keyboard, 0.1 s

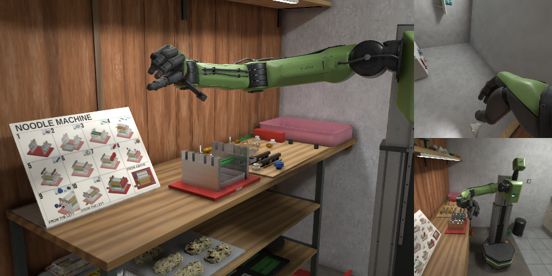R -115 68 890, -52 35 -78, 31 -77 -55, 24, tips 15 28 125, 24 66 125, 6 66 125, -10 41 65. Base. Camera 469, 0 22 98, 100 0 0

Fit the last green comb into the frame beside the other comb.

B -20 0 0.0
